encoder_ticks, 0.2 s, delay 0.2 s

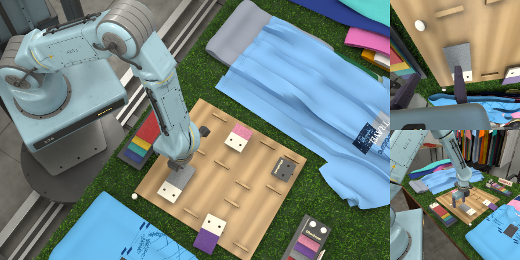R joints -46 43 -19 117 24 29 58, 447 240 833, 1 0 -100, 89 46 1, 72. Torso joints 520. Base. Camera 849 3 2179, -32 22 -92, 52 85 2
1522,2537,1831,3375,2325,2376,2712,72,520,0,0,2048

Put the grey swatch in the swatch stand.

1601,2591,1827,3272,2290,2434,2662,72,520,0,0,2048
